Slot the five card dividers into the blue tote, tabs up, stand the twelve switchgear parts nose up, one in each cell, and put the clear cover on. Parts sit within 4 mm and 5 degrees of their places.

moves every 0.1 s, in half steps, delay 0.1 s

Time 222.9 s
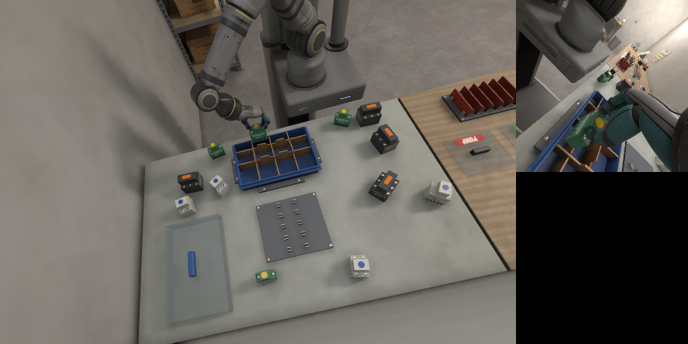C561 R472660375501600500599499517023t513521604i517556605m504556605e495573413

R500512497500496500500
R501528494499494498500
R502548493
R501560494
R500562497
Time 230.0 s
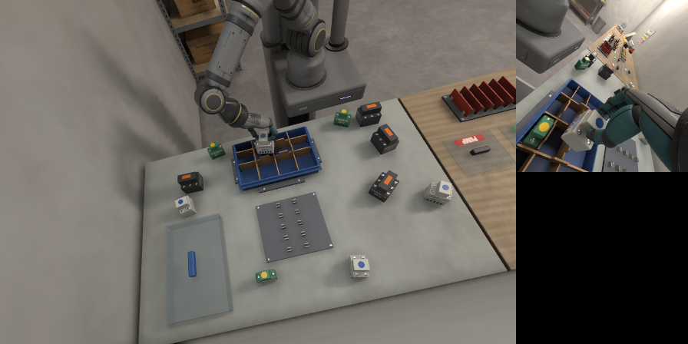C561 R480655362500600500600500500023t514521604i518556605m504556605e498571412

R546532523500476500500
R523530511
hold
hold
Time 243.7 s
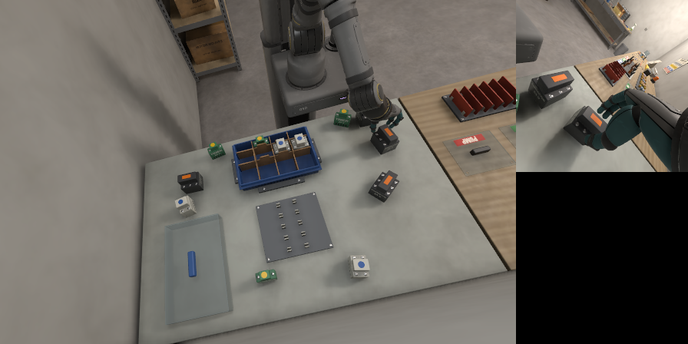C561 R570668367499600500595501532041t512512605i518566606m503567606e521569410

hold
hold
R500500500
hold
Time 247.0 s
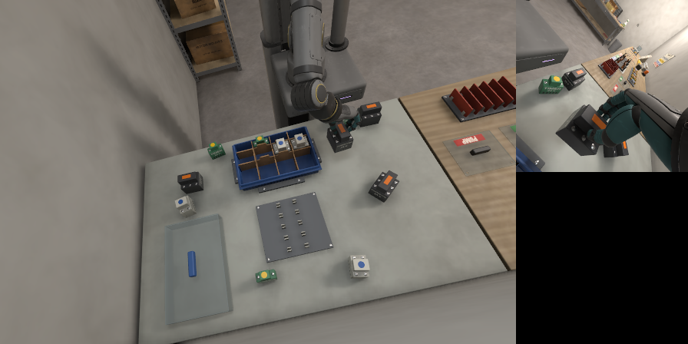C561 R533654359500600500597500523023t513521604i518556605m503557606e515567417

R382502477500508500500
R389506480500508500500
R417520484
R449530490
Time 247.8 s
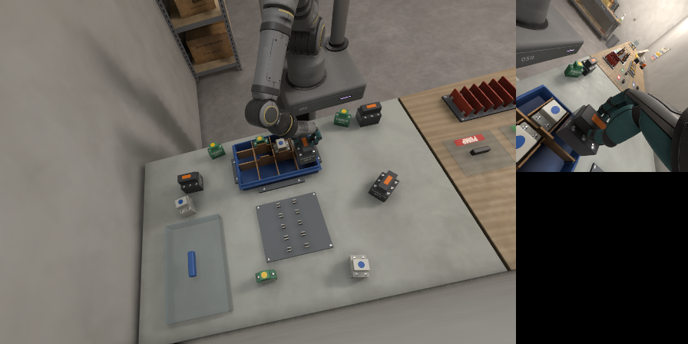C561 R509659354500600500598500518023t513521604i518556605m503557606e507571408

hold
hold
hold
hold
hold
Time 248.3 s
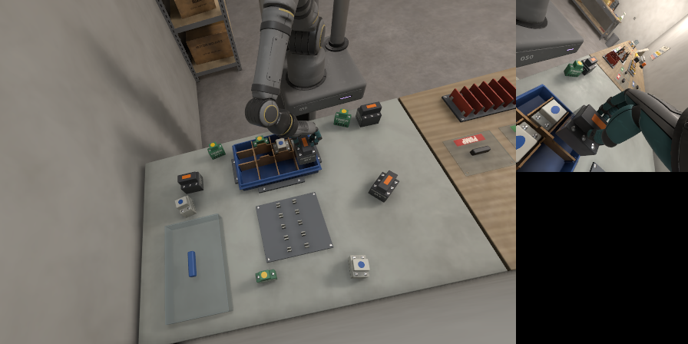C561 R509659354500600499599500517023t513521604i518556605m503557606e507571409

R502512499
R503528498500500497500
R503548498
R502558499
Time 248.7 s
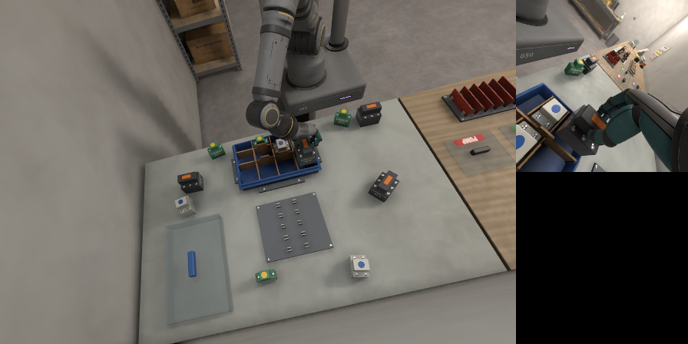C561 R509662354501600499598499517023t513521604i518556605m503557606e507571408

R500558500499500498500
R500552500
R499542498
R500534500
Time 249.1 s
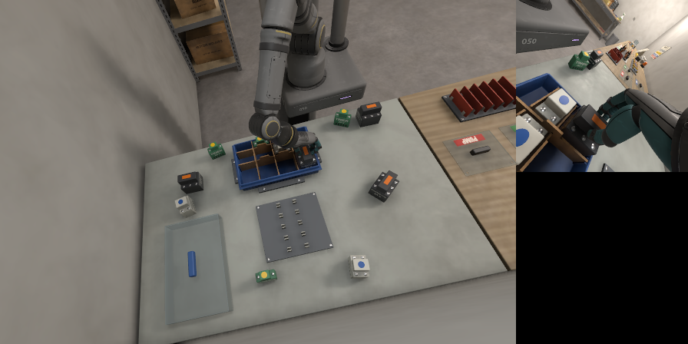C561 R509672354502600499598498517023t513521604i518556605m503557606e504574403

R498520501t501520494m500493497
hold
hold
hold
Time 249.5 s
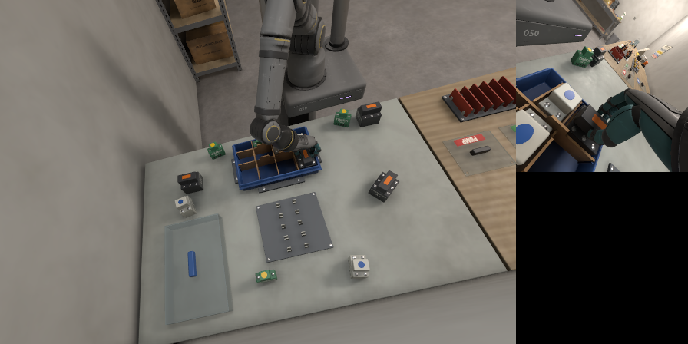C561 R509676354502600499598498517023t512521604i518556605m503557605e503576401

hold
Rt501510498i499494499m500497499
Rt501500500i500499500m500499500
Rt500499500i500501500m500501500
R500494500t500498500i500501500m500501500
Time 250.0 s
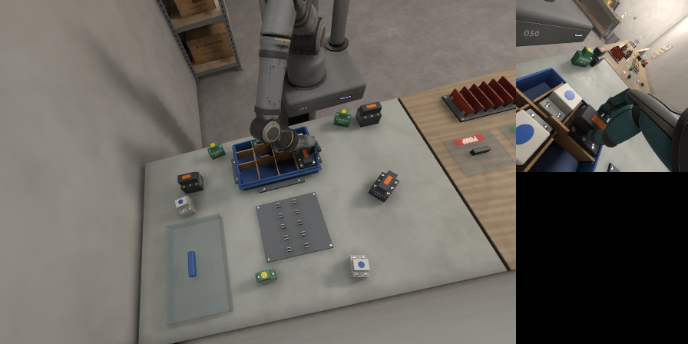C561 R509675354502600499598499517025t512520605i518557606m503557606e503576401

R500478500t500498500i500502500m500502500
R505460496500502500500t500498500i500503500m500503500
R524452485500512500500t500493500i500508500m500508500
R548456475500522500500t500495500
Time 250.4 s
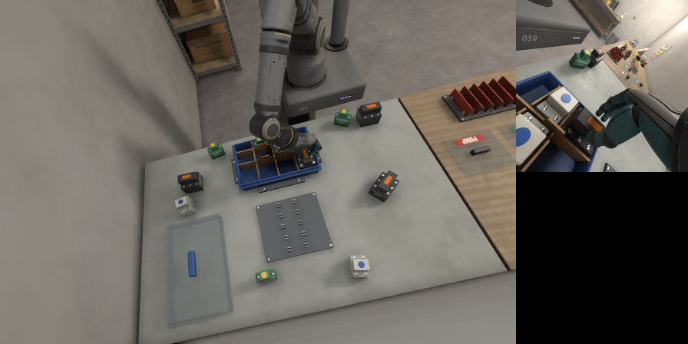C561 R510672354502600499599499517030t512517605i518560606m503560606e504575402

R572472463501532502500
R584486456501540502500t501499500
R591494451502542499500
R592498450500544500500
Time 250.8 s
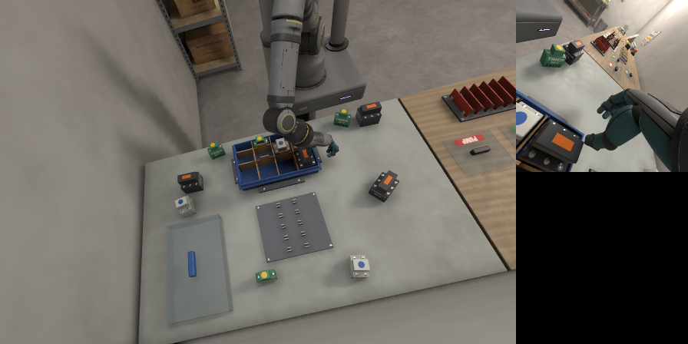C561 R521667348500600499600500498041t512513605i518566606m503566606e508572405

R594498452500544500500
R595498451500544500500
R595498451500544500500
R595498451499544498500
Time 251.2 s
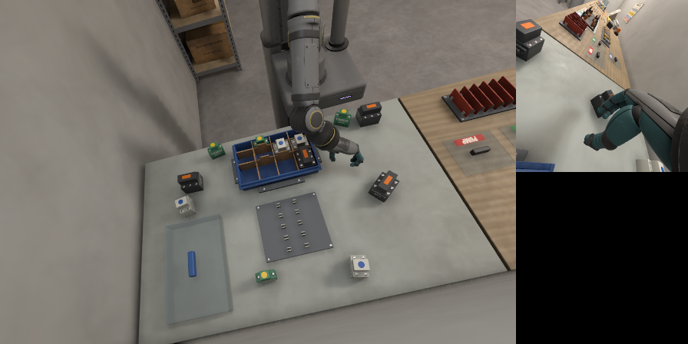C561 R537667340500600500596500473041t513513605i518566606m503566606e513571406

R594498452500544500500
R592498450500544500500
R591500451500544500500
R587502454499542498500
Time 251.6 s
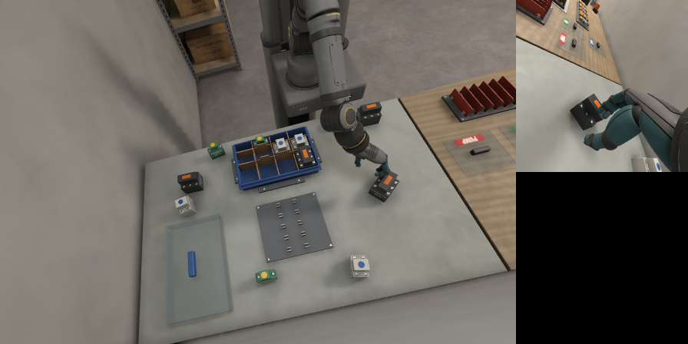C561 R553667332500600501586501449041t513513605i518566606m503566606e518572404

R570514464499534498500
R548522475499522498500
R524520485500512500500
R510512493
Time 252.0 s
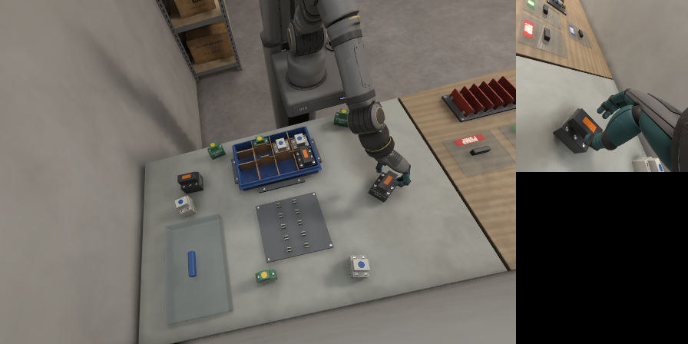C561 R564669326500600500575500434041t513513605i518566606m503566606e523574401

hold
hold
hold
R497512500t500504500i500496500m500496500
R497526500t500506500i500494500m500494500e502508489
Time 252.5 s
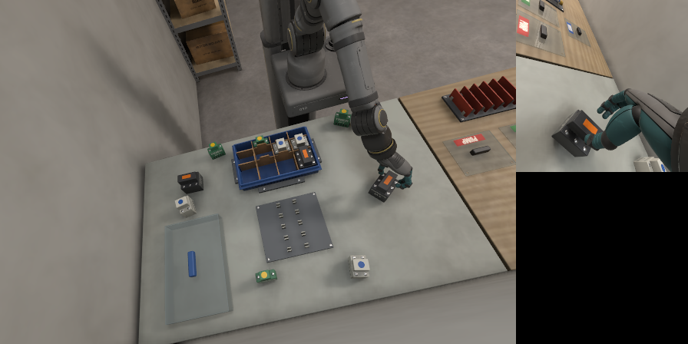C561 R565670326500600501574500433041t513513605i518566606m503566606e524575399

R497536500498502501500
R500534500t500505500i500494500m500494500
R500524500t500505500i500494500m500494500
Rt500505500i500494500m500494500
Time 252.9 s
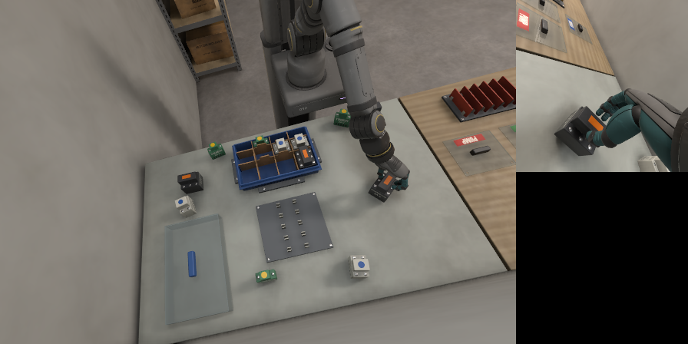C561 R565675326500600500574500433029t513518605i518560606m503560606e525577397

Rt500500499i500493500m500494500
Rt500505499i500496499m501498499
Rt501513497i499492497m501496498
Rt502522494i499490496m501495497
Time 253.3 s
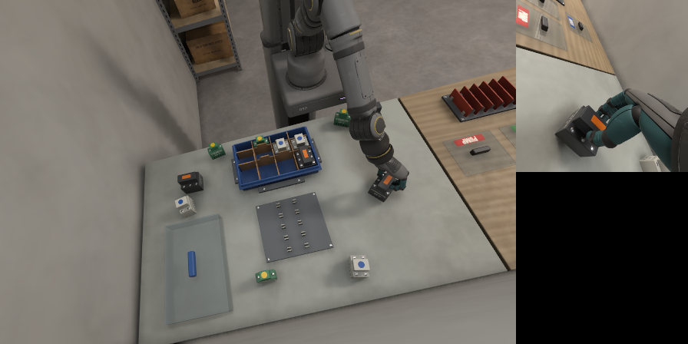C561 R565676326500600500574500432025t513518605i518555606m503556606e524577396

Rt502522494i499489496
R499498498i500488496m500494498
R499482498
R499460498
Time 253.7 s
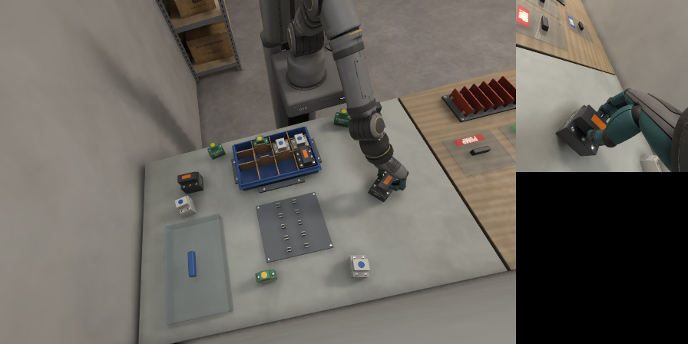C561 R565676326500600500574500432023t513520604i518555605m504556605e524578396

R497426500
R494400502499496498500
R473390510499490498500
R445400520500480500500
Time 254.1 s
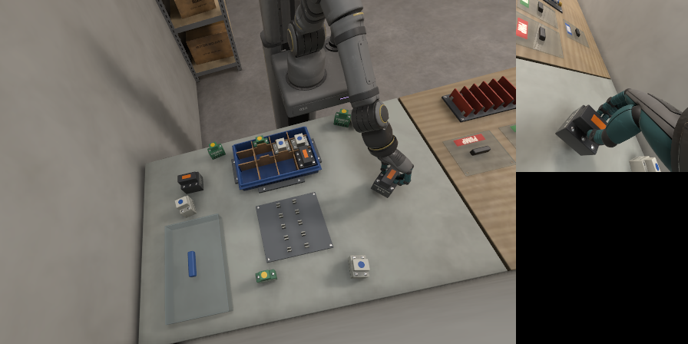C561 R565665326500600500575500433023t513520605i518555605m504556606e525574402

R414432531500470500500
R391464540503462500500
R377488545502456499500
R373496546502454499500
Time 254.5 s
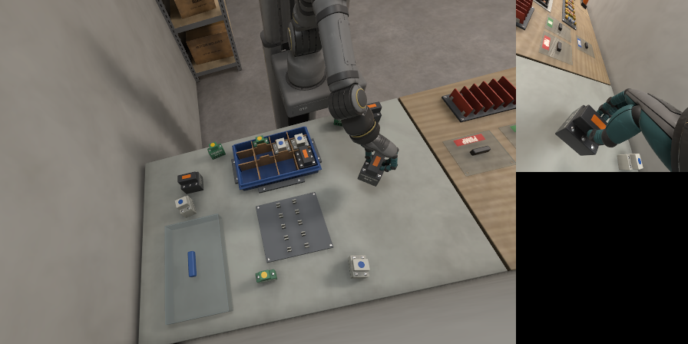C561 R551654331500600500585500447023t513520605i518555605m504556606e520569410

R371500547500452500500
R371498547500452500500
R370498545500452500500
R371498547500454500500
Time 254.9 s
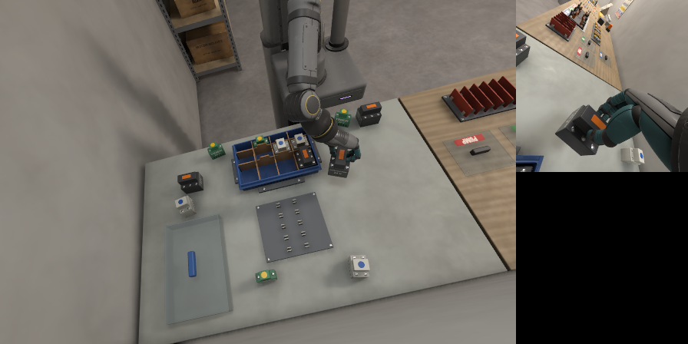C561 R530654339500600499596500472023t513520605i518555605m504556606e515569411

R371500547501454502500
R373500546501454502500
R374502545503454500500
R382506541502456499500
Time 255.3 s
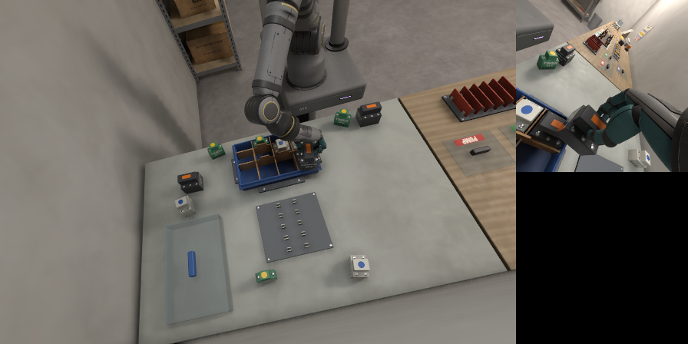C561 R508654346500600499600500498023t513520605i518555605m504556606e509571408

R408520533502466499500
R441532521500478500500
R471530511
Rt503520494m500493497
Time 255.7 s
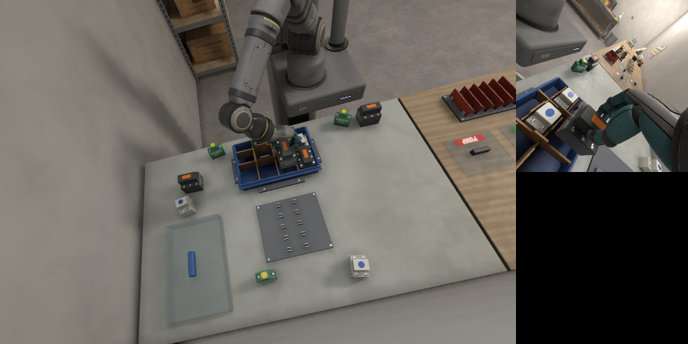C561 R494658351501600500599499516023t513520605i518555605m504556606e504574404

hold
hold
hold
hold
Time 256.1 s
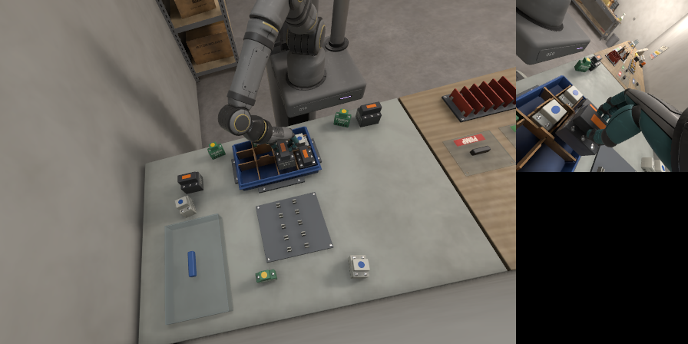C561 R493659352500600500599500517023t514520605i518555605m504556605e503575403

hold
hold
R503514500
R503532500500498500500
R503550500
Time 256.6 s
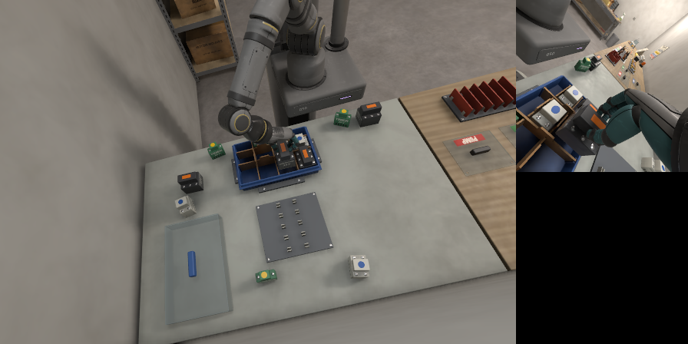C561 R493660352500600500599500517023t514520605i518555605m504556605e503575403

R502558499
R502556499e496520474
R500550500
R500540500
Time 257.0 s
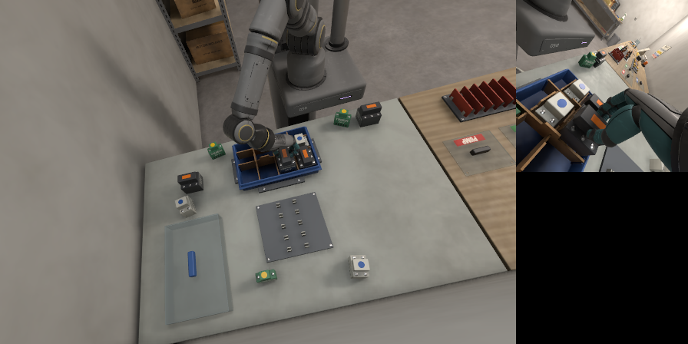C561 R493669352500600500598500518023t514520605i518555605m504556605e501578399

R500532500
R500520500
hold
hold
